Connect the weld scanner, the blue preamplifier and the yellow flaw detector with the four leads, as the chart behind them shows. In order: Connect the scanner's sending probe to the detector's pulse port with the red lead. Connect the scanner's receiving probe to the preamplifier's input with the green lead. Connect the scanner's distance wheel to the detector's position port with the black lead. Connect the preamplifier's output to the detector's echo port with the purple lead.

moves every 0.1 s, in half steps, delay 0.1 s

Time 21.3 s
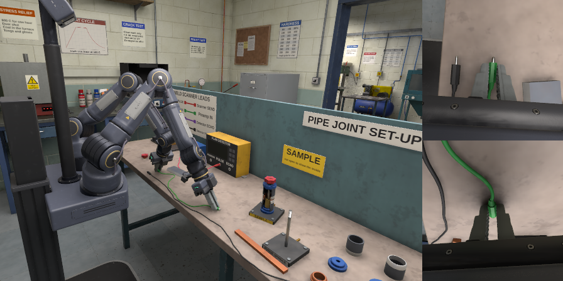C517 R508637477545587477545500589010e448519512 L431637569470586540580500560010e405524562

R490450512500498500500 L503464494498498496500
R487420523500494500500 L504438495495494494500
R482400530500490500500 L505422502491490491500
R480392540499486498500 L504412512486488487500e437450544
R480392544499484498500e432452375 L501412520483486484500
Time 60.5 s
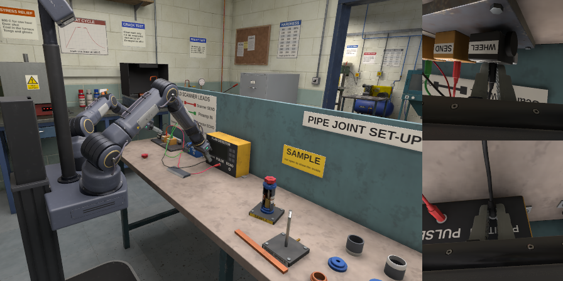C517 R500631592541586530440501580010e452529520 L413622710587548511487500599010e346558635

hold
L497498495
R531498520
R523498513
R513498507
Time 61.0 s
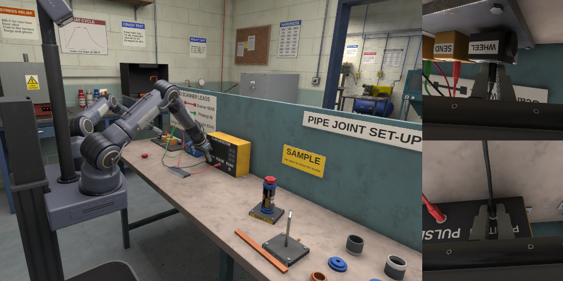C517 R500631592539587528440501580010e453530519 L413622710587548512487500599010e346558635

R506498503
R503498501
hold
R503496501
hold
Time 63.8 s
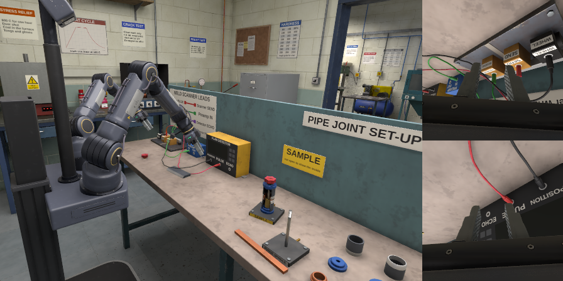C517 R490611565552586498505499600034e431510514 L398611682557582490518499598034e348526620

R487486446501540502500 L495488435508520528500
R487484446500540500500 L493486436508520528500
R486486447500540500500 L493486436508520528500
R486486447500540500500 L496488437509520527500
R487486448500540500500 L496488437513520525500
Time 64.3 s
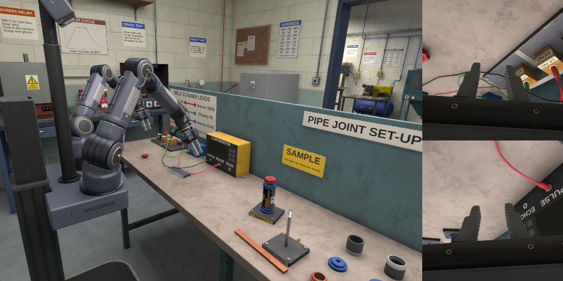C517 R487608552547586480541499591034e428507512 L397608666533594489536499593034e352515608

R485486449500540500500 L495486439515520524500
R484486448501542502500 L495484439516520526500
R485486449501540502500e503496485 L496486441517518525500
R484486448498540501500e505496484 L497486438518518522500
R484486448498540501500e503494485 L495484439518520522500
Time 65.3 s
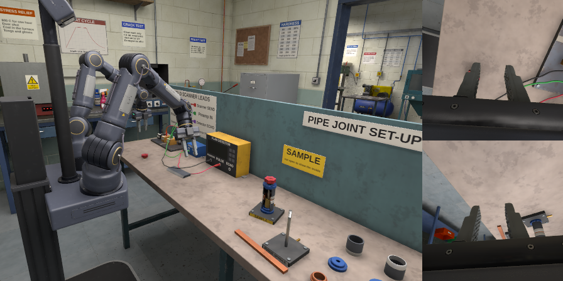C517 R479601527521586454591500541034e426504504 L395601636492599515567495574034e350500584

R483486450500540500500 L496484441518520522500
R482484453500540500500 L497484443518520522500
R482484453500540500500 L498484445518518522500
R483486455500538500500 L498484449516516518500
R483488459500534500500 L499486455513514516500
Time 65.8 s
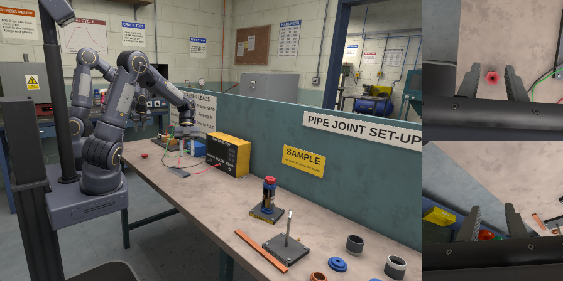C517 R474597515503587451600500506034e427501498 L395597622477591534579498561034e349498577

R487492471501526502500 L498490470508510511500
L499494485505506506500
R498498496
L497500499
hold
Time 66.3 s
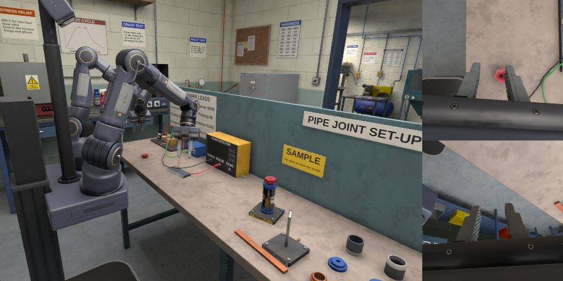C517 R472596509493587451599501487034e427501495 L395595615473586542584500554034e350497574

hold
hold
L497500499
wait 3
B500501500
B499506500
B498513500
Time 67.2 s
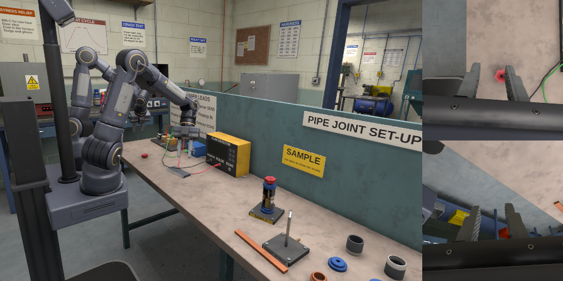C517 R472596509493587451599501488034e427501495 L394595615472586542584500554034e350497574

B496521500
B495527500
B494533500
B493539499
B492546499
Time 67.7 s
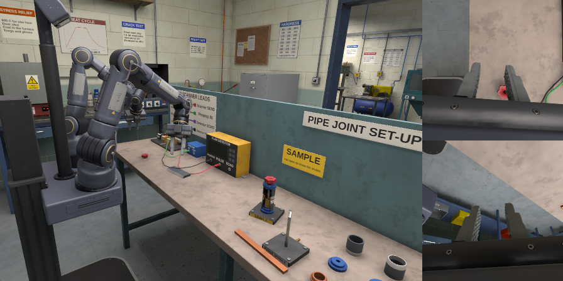C517 R463596518493587451599501488034e418501502 L385595624472586542584500554034e342497582

L496500502 B491551500
B490556500
B490559499
B489563499
B488569499
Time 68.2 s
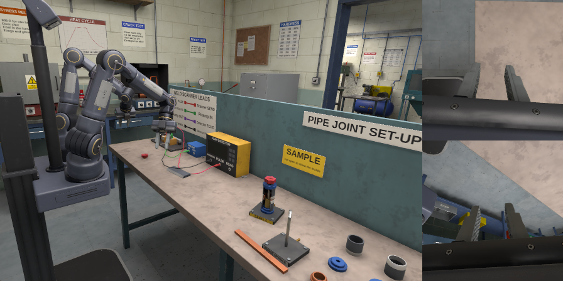C517 R442596537493587451599501487034e398501521 L364595644473586542584500554034e322497601

B488570500
B487574500
B487575500
B487574499
B487576499
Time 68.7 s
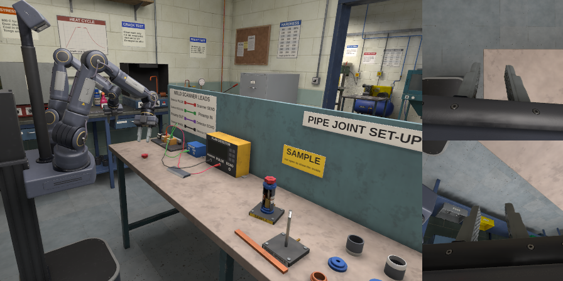C517 R413595563493587451599501487034e371501546 L336595670473586542584500554034e295497626

B487575499
B488573500
B488571499
B488568499
B488566499
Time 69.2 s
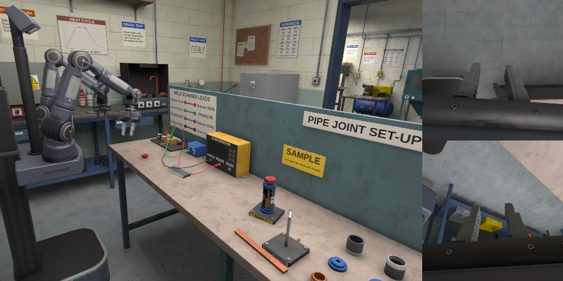C517 R385595589493587451599501487034e342501573 L308595696473586542584500553034e266497653

B489563500
B490558500
B491553500
B491547499
B492542499
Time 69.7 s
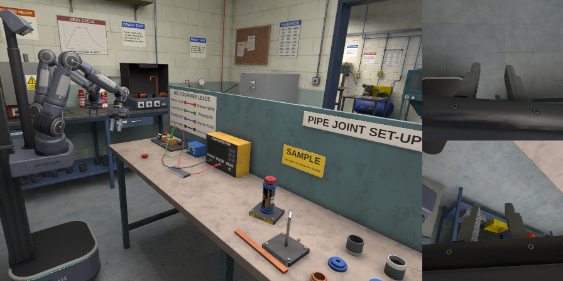C517 R362595611493587451599500487034e319501595 L285595718473586542585500553034e243497675

B494536500
B495531500
B496524500
B497517500
B498509500
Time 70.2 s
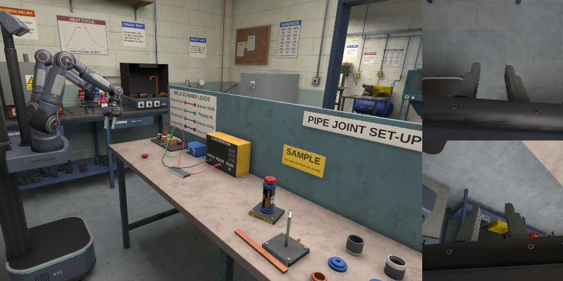C517 R350595622493587451599500487034e305501608 L273595729473587542585500553034e230497688

R500500496500500500500 B499504499
B500504495
B499509489
B498516482
B496523476
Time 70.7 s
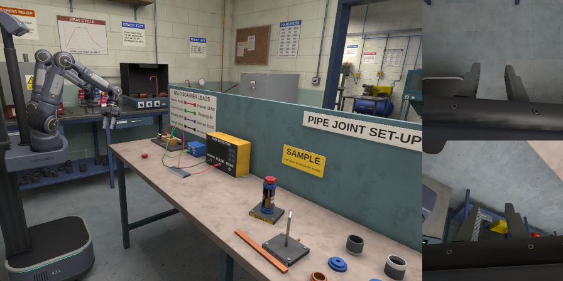C517 R348596622492587451599501485034e302501609 L274595731474586543586500552034e228497691

B496528469
B496534463
B496538457
B495544451
B494548446
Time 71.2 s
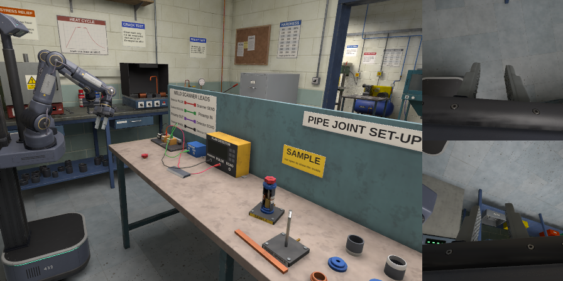C517 R336596620486587453596501472034e290501613 L276595738480586546592500540034e226497703

B494555440
B494557437
B494562431
B494566427
B494569424
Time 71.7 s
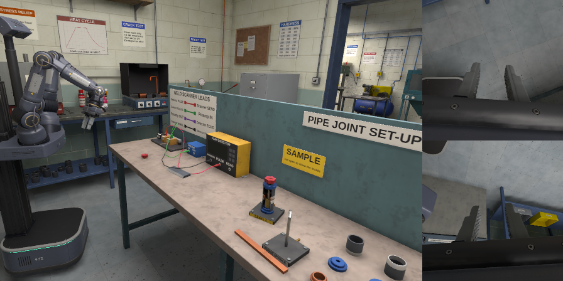C517 R315596620476587457587501451034e270501623 L283595748490586550598500518034e226497724

B494571421
B493573419
B493576416
B493577414
B494577415
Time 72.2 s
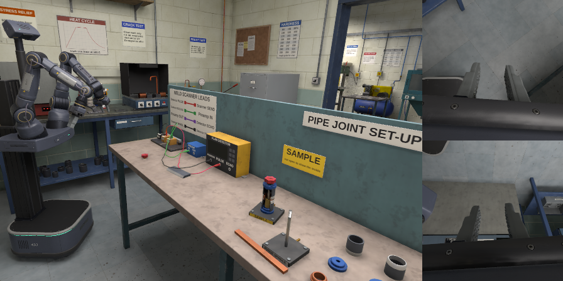C517 R288595628464587466570500428034e246501643 L294595760505586550599500489034e233497753

B494578414
B494576416
B494576415
B494576416
B494573420
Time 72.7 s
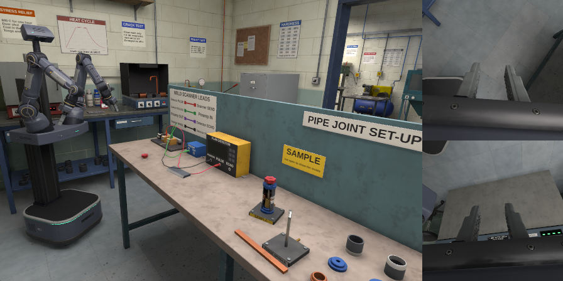C517 R264595643456587478544500410034e229501671 L311595767520586546591500459034e250497779

B493571421
B493568424
B494566427
B494563430
B494559434
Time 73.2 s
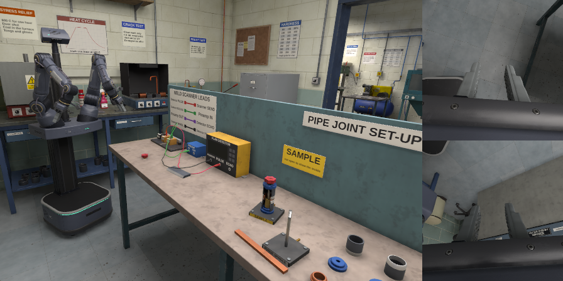C517 R248596663451587491518500402034e221501700 L326595769532586539577500436034e272497798

B494553441
B495551444
B495545451
B495541454
B496534462
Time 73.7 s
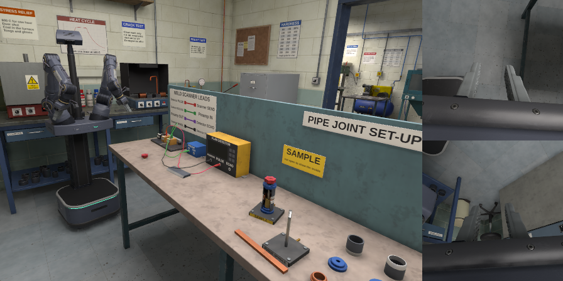C517 R240596680451587502498500400034e221501723 L338595768539586532562500422034e291497807

B497528468
B497523474
B497517481
B498512487
hold
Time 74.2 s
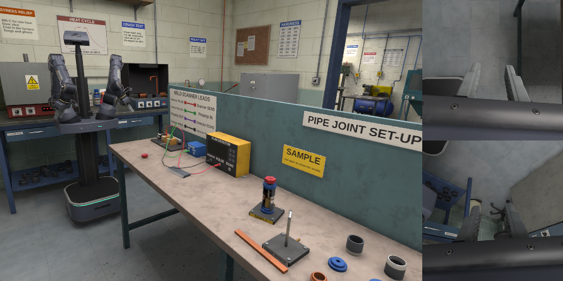C517 R237595689451587506488500401034e223501734 L343595767542586527554500416034e302497811

B500503498
B500506500
B500512500
B500517500
B500522500
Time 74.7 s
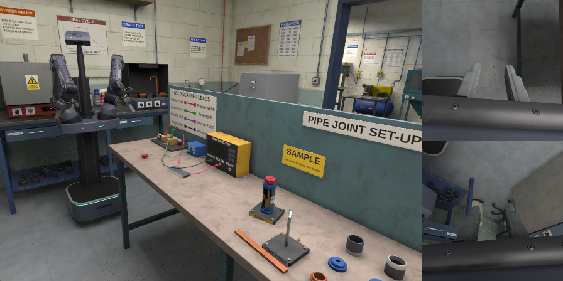C517 R239596691451587507487501401034e225501736 L346595768542586527554500416034e305497812

B500528500
B500533500
B500537500
B500541500
B500547500
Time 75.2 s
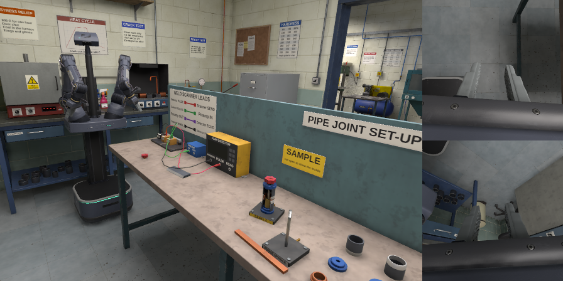C517 R252596701451587507487501401034e236501745 L359595778542586527554500416034e316497821

B500550500
B500555500
B500559499
B500562499
B500564500
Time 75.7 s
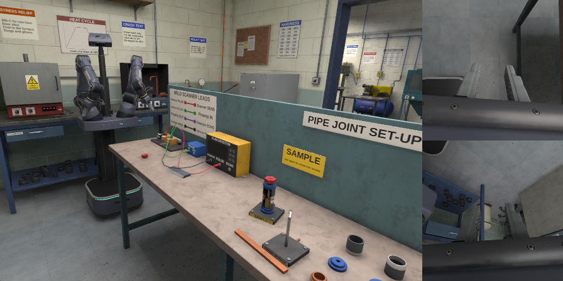C517 R274596718451587507487500401034e258501762 L381595795542586527553500416034e338497837

B500569500
B500571500
B500573500
B500575500
B500577499
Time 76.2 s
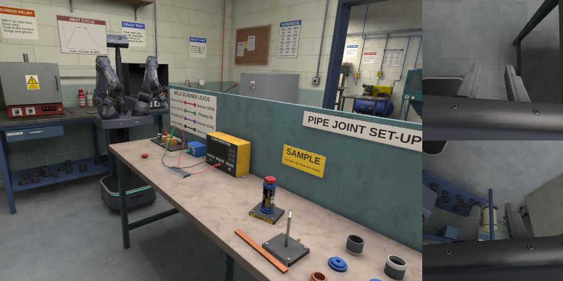C517 R302596739451587507487501401034e286501783 L410595816542586527554500416034e366497858

B500577499
B500578500
B500578500
B500578500
B500578499
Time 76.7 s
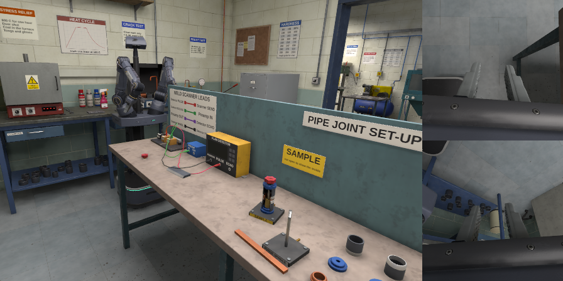C517 R335595764451587507487500401034e318501807 L442595841542586527553500415034e398497883

B500578499
B500577500
B500576500
B500573500
B500570499
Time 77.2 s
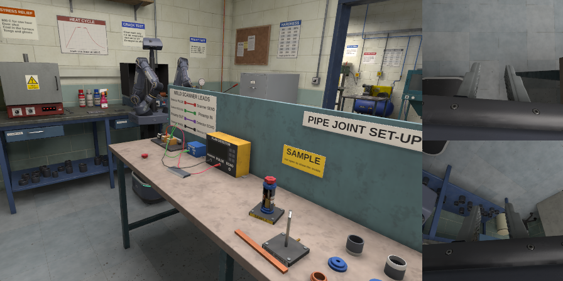C517 R367595788451587507487500401034e350501831 L474595865542586527553500415034e431497907

B500568500
B500566500
B500564500
B500559499
B500556500
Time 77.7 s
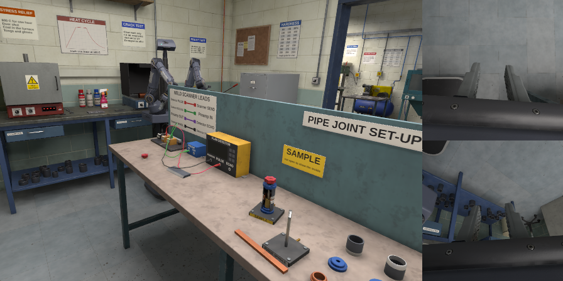C517 R395595808451587507487500401034e379501852 L502595885542586527553500415034e459497928

B500551500
B500548500
B500545499
B500540500
B500534500
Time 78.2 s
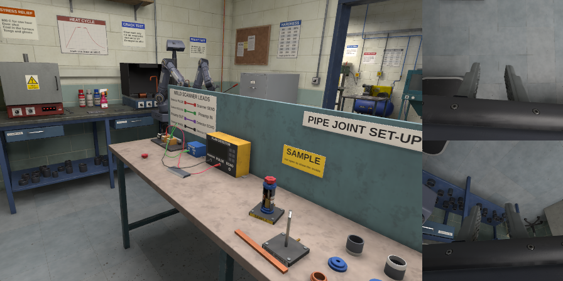C517 R415595824451587507486500401034e400501868 L522595900542587527553500415034e480497943

B500529500
B500524500
B500519500
B500514500
B500508500
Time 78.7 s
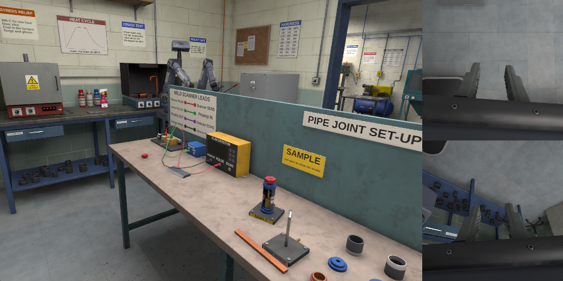C517 R425595831451587507486500401034e411501877 L533595908542587527553500415034e492497952

B500504499
B501504496
B502508490
B503515484
B504521477
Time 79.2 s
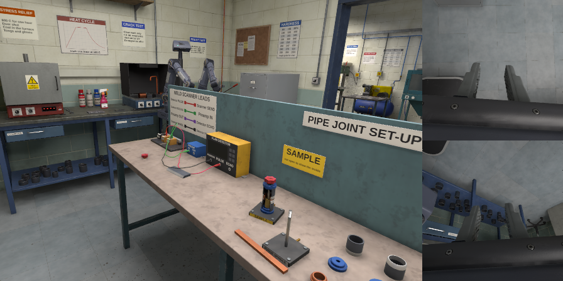C517 R426596833451587508485501401034e414501879 L535595907543586526551500414034e495497953

B505526471
B506532464
B508537458
B509542452
B511548447
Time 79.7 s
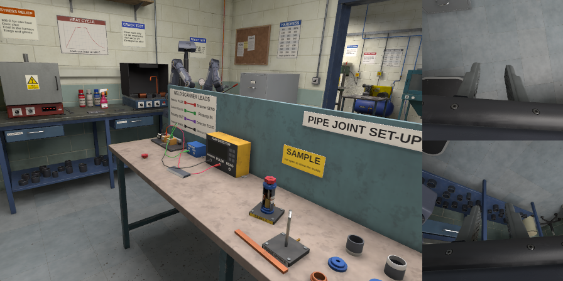C517 R427595840453587514473500404034e420501886 L544595900546586521540500409034e509497951

B512553441
B513556437
B514560432
B515563429
B517568423
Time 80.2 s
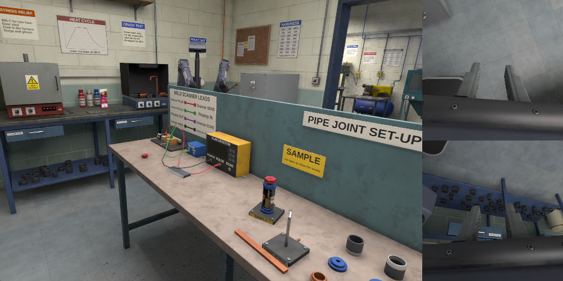C517 R431596852457587524452501412034e433501898 L559595885549586510519500402034e534497942

B517570421
B517570421
B518573417
B519574417
B519576415
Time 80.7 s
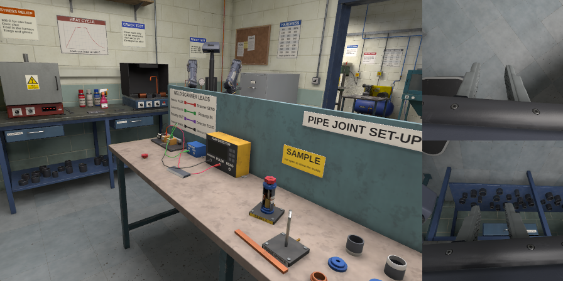C517 R440596866466587535429500430034e455501909 L572595861550586495490500400034e564497923

B519575415
B519576413
B519574415
B519573417
B518572419
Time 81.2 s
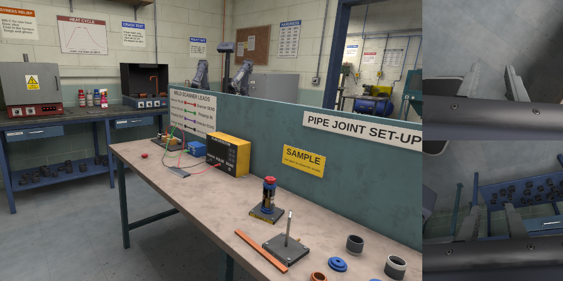C517 R453595877478587544411500455034e481501914 L577595832546586480461500408034e589497894

B517569423
B516568424
B515562430
B514559433
B514557436
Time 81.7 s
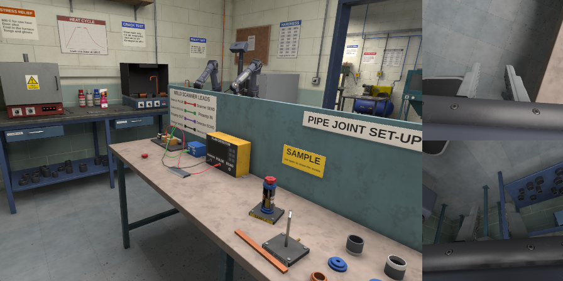C517 R468595883491587549402500480034e504501911 L575595806539586469437500422034e603497862

B512552441
B511549445
B509543452
B508539457
B507532463
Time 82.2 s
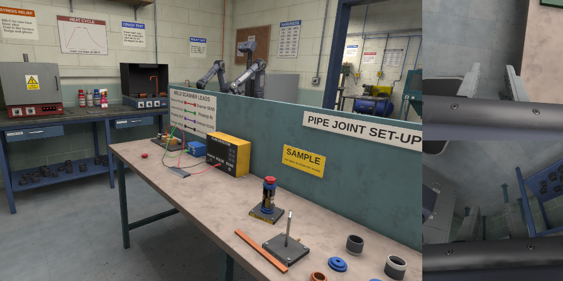C517 R479595884501587550400500500034e521501904 L569595788532586461423500436034e607497836

B506527469
B504521476
B503516483
B502510489
hold
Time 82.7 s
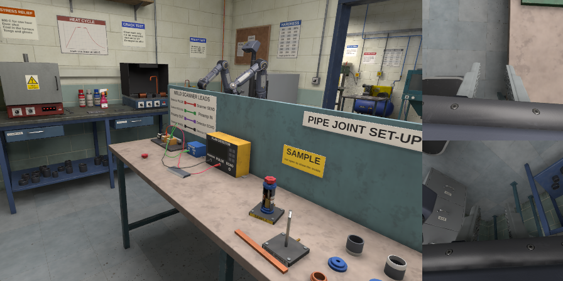C517 R484595884505587549400500510034e529501900 L564595780529586459417500444034e607497823

B500503499
B500506501
B500511500
B501516500
B502521500
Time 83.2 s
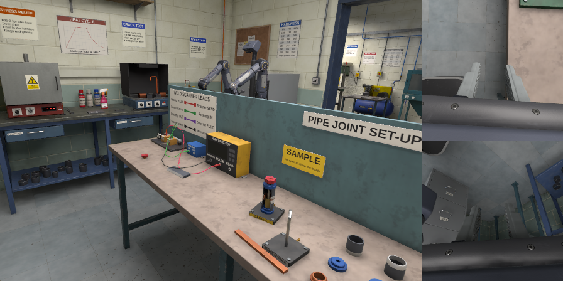C517 R486596882505587549401501510034e530501898 L566595778528586458417500444034e609497820

B502525500
B502528499
B502533499
B503537500
B503541500
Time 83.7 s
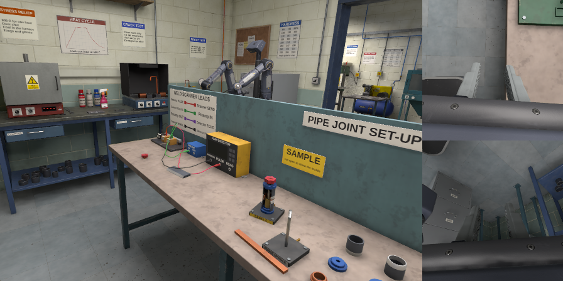C517 R494596871505587549401501510034e538501887 L574595766528586458417500444034e616497809

B503545499
B503549499
B504553499
B504555500
B505560499
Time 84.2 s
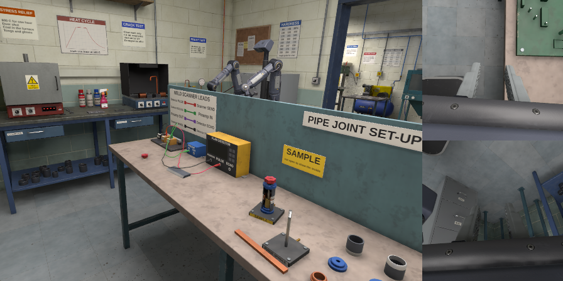C517 R508596850506587549401501510034e551501867 L588595745528586458417500444034e629497789

B505562499
B505564499
B504566500
B504569499
B505573499
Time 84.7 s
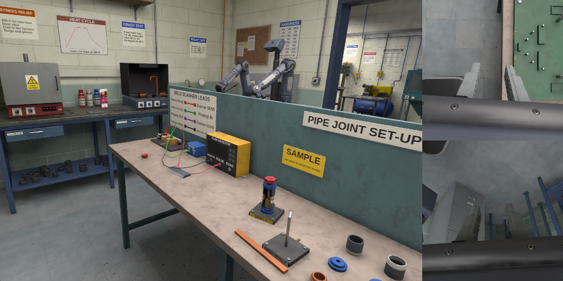C517 R526596823506587549401501511034e570501841 L606595718528586458417500444034e647497762

B506573499
B506575500
B506577499
B505579499
B505579499
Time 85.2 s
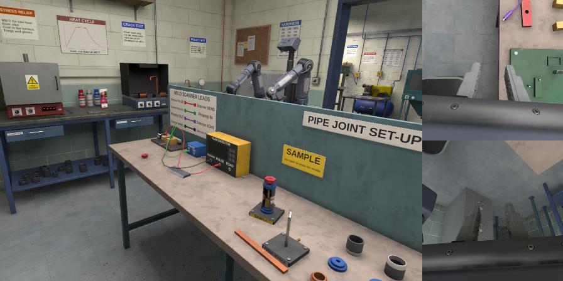C517 R548596791506587549401501511034e591501809 L627595686528586458417500445034e669497730

B506580499
B506578499
B506578499
B506580499
B506579499
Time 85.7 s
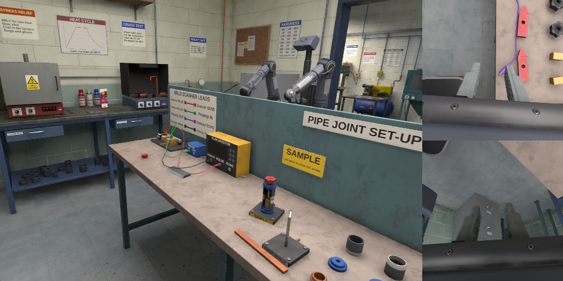C517 R571596758506587549401500511034e614501775 L650595652528586458416500445034e691497696

B505579499
B505578499
B506575499
B506575499
B505574499
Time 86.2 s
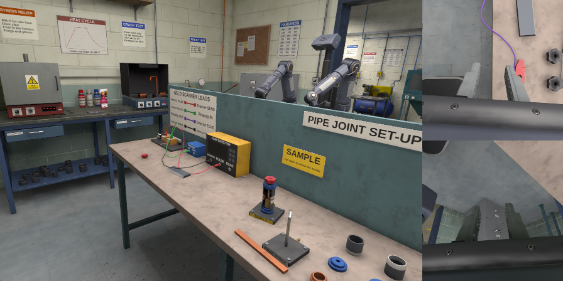C517 R593595725506587549401500512034e637501742 L672595618528586458416500445034e714497663

B505571499
B505569499
B505565499
B504562499
B504561500
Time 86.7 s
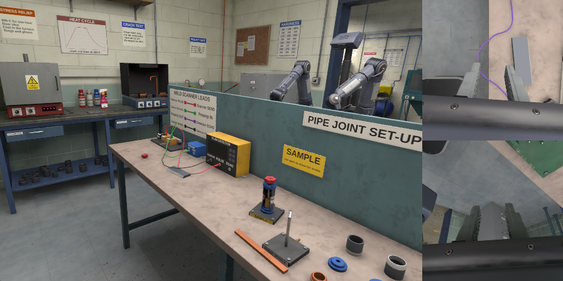C517 R613595695506587549401500512034e657501712 L691595588528586458416500446034e733497632

B504557500
B504555499
B504550499
B504548499
B503544500
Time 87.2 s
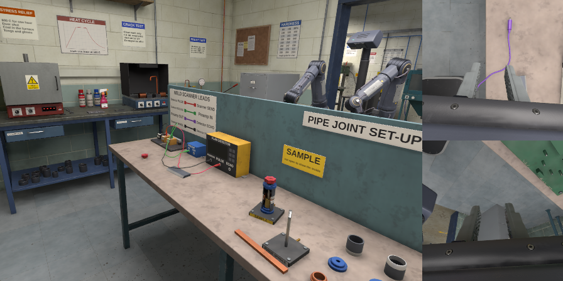C517 R629595671506587549401500512034e673501687 L707595565527586458416500446034e749497608

B503539500
B503535500
B502532499
B502527499
B502522500
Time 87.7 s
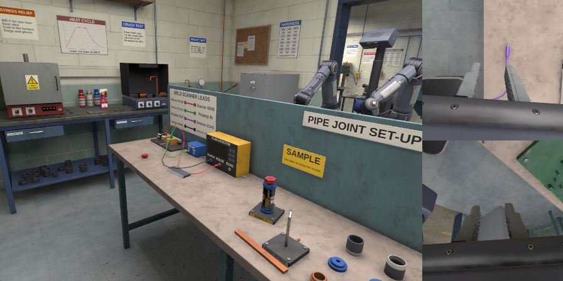C517 R639596655507587549401500512034e684501671 L717596549527586458416500446034e760497591

B501518500
B500514500
B501509500
hold
hold
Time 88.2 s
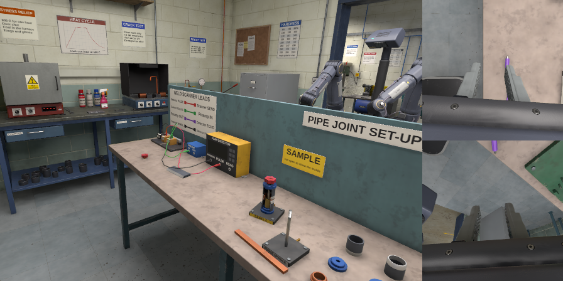C517 R644595649506587549401500512034e689501663 L721595542527586458416500446034e765497584

hold
hold
hold
hold
hold
R497520495 L491520496
